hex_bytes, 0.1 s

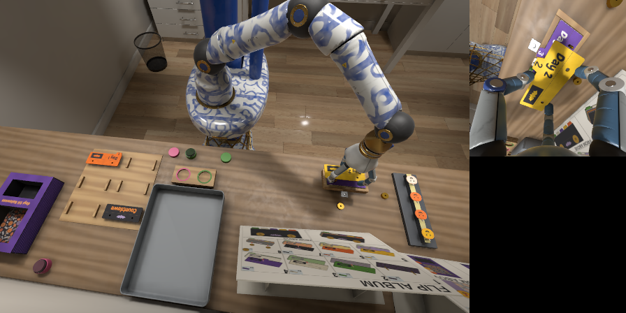R 351 660 291, -2 100 -1, -12 -1 -99, 79, tips 0 -33 147, 46 30 146, -46 29 146. Base. Camera 746, -2 88 48, 100 2 0

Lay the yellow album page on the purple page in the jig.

85B7F385B8047FC80F8D2800800800800800800800800800800800800
